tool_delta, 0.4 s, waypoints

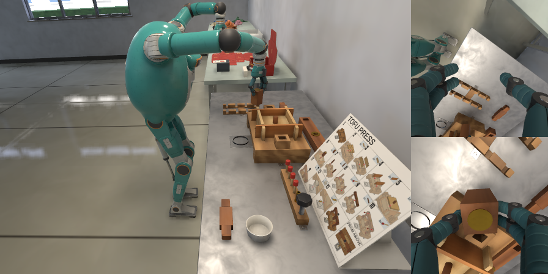R 258 504 1317, 0 100 2, 78 -1 63, 40, tips 0 -28 145, 12 29 146, -12 29 147. L 84 351 1750, 0 100 0, 88 0 48, 60, tips 0 39 146, 12 -38 147, -12 -38 147. Base. Camera 1418, -2 51 86, 100 5 0

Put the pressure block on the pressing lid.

R441469436500500531485t500523492i500481495m500480495 L500500500500500500501t500500500i500501501m500501500
